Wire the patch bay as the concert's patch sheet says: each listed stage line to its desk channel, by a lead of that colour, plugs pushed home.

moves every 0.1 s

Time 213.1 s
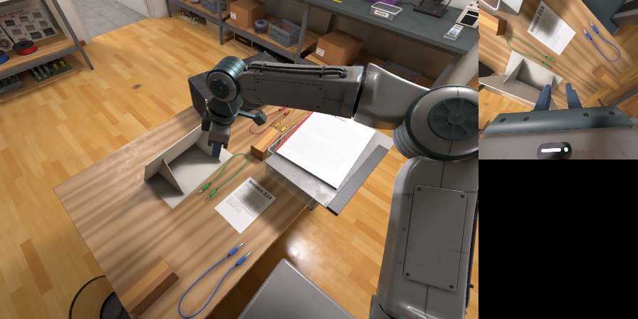C553 R482627353482598501494500400029e568559309 E542553

hold
R500506501500503499500 B500500500
R499514503500508498505
R497527507499515496500
R495540510499520495507
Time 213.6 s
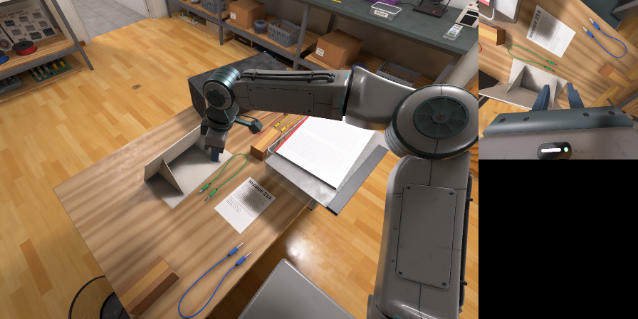C553 R481635355487599503478500402038e565559311 E542553

R493553514499518497500e481520516
R492561516500510501505e487531520
R491565516502495506500e497541522
R488565515503481510504e506551522
R487565515503474512500e511562521
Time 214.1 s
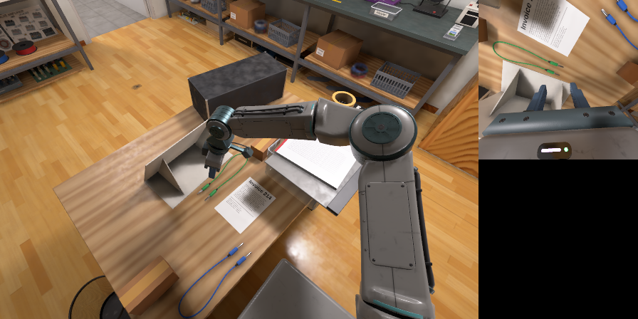C553 R476668363479598503483499401047e560577321 E542553

R488565515502471514504
R489565513501472513500
R491564511500476512500
R493560508500483509500
R497553505500490505500e494550500
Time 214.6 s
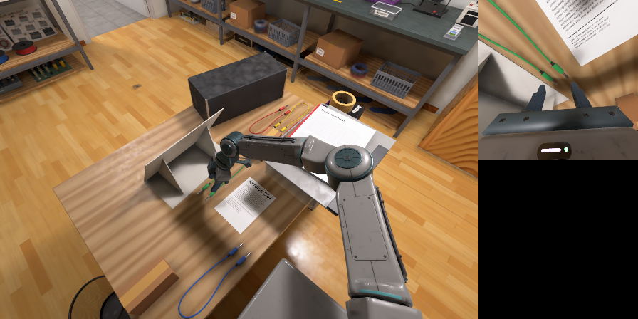C553 R471698368462592491522499402051e560612327 E542553

R499538502500495502500
R499524500
R500511501
hold
hold
hold
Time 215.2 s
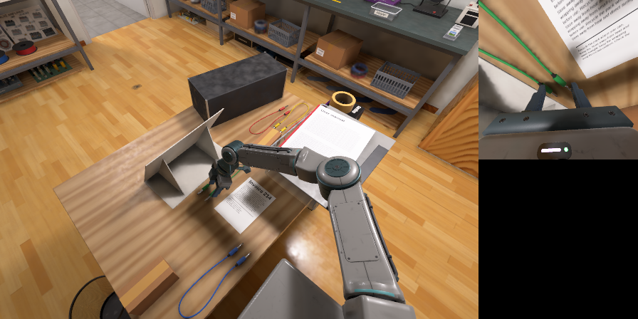C553 R470710368461592489526500403051e558622327 E542553

hold
R500500500500500501495
R500502500
R500504500500500500494
R500505500
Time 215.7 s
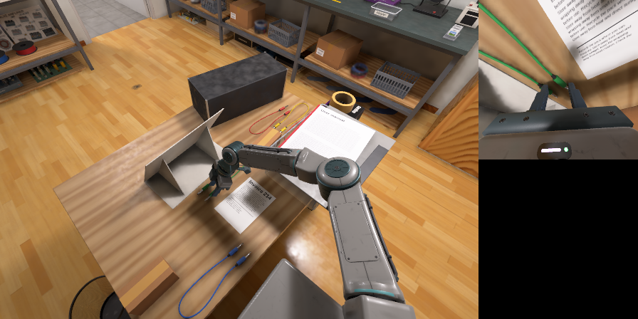C553 R470711368461591489526500403040e558623326 E542553

R500506500500499500500
R500506500
R500505500
R500505500
R500506500
